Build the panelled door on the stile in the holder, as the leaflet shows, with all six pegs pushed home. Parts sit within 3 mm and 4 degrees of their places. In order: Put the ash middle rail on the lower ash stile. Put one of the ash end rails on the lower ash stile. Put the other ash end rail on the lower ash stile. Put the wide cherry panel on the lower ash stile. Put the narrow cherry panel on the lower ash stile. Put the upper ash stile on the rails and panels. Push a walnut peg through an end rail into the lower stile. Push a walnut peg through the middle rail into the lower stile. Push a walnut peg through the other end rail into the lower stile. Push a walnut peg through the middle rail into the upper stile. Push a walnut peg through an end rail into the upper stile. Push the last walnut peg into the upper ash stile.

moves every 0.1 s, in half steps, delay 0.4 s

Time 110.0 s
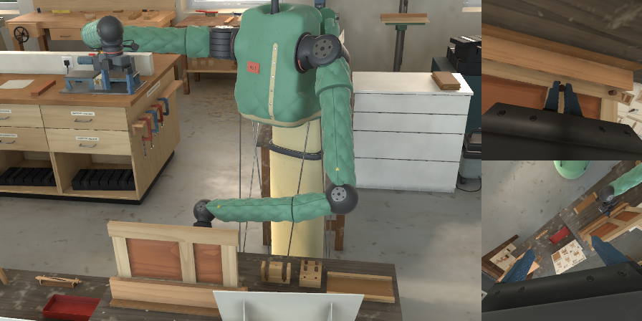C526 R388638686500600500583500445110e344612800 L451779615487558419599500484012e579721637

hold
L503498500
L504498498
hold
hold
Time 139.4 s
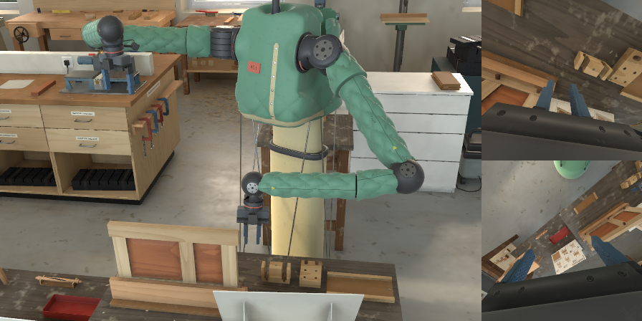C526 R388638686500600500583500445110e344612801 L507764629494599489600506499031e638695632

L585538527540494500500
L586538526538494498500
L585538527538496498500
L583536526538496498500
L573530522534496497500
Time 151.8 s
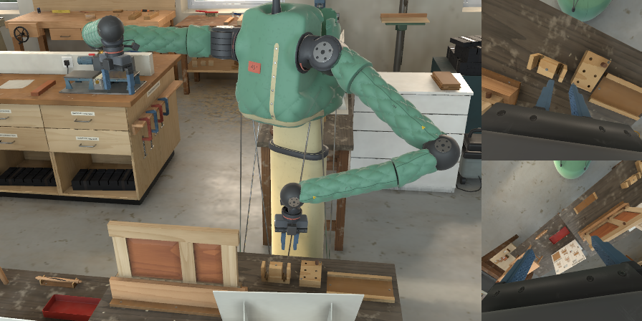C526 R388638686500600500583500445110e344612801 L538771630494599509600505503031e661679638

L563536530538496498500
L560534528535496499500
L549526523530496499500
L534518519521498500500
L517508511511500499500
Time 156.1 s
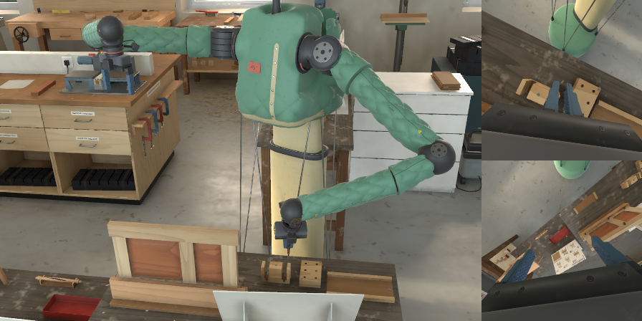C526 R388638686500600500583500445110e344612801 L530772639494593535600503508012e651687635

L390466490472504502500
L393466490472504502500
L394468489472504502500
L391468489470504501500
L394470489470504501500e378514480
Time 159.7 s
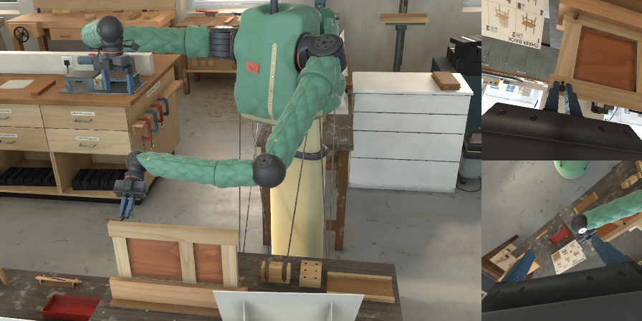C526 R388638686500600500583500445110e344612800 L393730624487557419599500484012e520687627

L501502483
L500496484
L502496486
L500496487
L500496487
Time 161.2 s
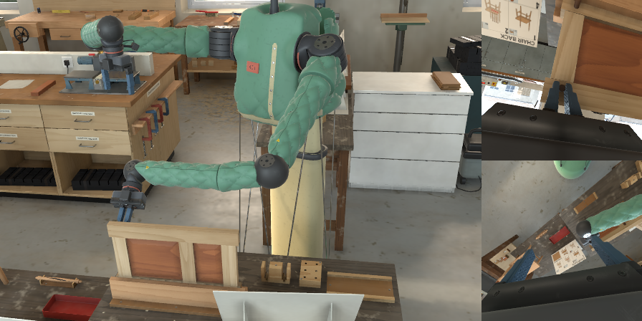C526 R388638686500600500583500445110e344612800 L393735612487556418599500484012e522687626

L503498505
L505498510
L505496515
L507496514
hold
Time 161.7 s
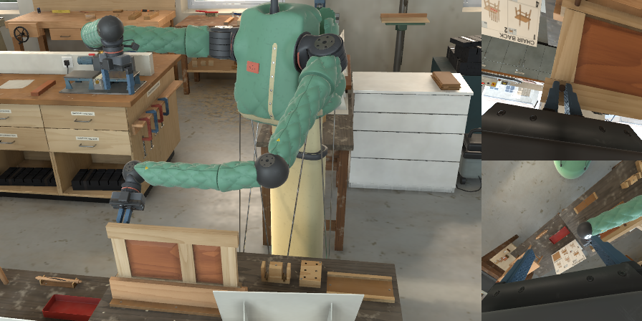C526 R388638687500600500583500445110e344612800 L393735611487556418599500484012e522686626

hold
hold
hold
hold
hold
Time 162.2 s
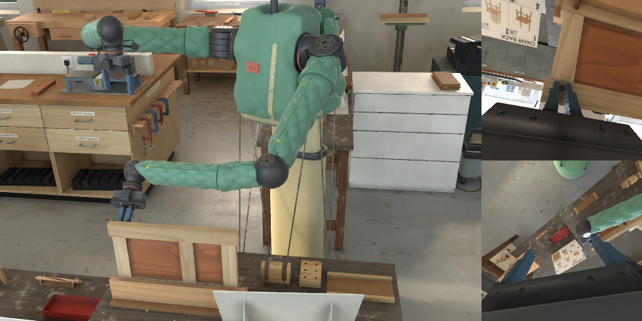C526 R388638687500600500583500445110e344612800 L393735614487556418599500484012e522687626

hold
hold
L504496501500500500519
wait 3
L503496500
hold
L504494511
L508488531
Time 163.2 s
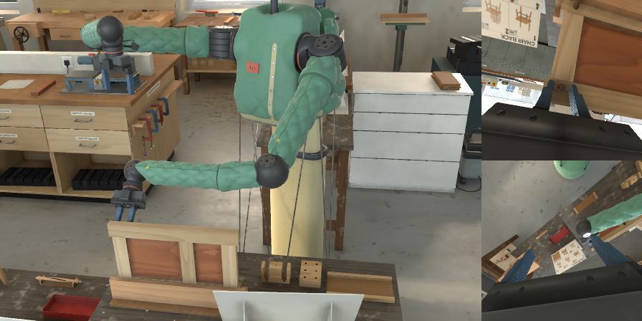C526 R388638686500600500583500445110e344612800 L394735614487556418599500484031e522687626

L518480552503500500500e491504508
L530472567507500501500e497504503
L540464571511500499500e504506501
L548460573514498496500e509510502
L550456571515498497500e509510502
L550458568515498497500e507512504
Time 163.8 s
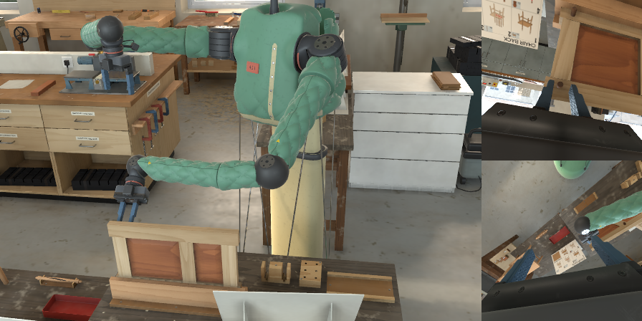C526 R388638686500600500583500445110e344612800 L396732623487558420599500484031e523687626

L543462560513500498500e505510504
L534472547510500498500e500508506
L522484527507498498500
L511492512
hold
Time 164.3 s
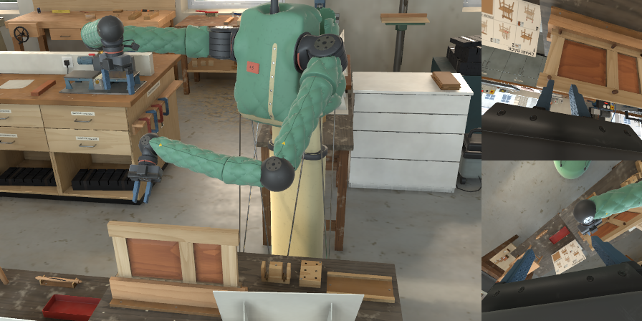C526 R388638686500600500583500445110e344612800 L407722641488568428599500484031e527690625

hold
hold
hold
hold
hold
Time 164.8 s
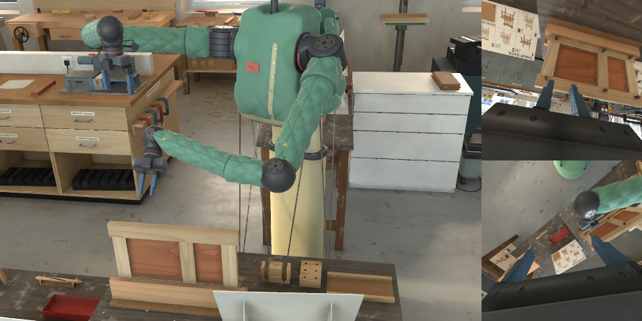C526 R388638686500600500583500445110e344612800 L410720644490570430599500485031e528691626

hold
hold
hold
hold
hold
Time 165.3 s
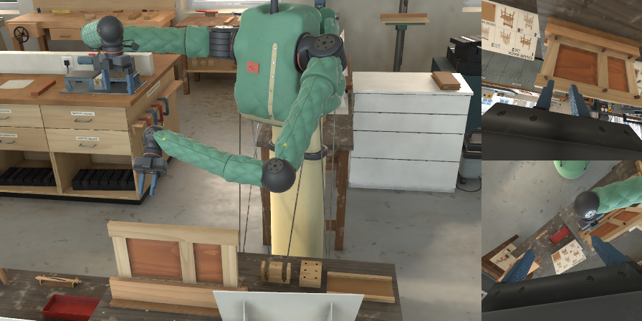C526 R388638686500600500583500445110e344612800 L410720644490570430599500485031e528691625

hold
hold
hold
hold
hold
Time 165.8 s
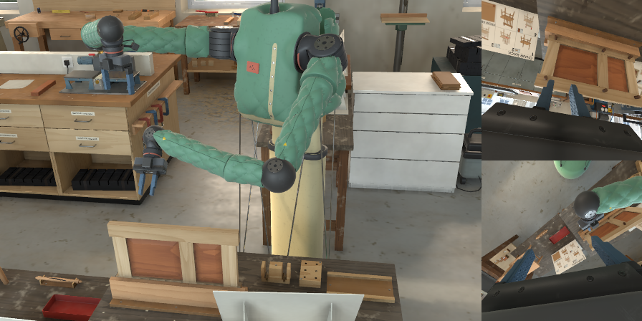C526 R388638686500600500583500445110e344612800 L410720644490570430599500485031e528691625

done
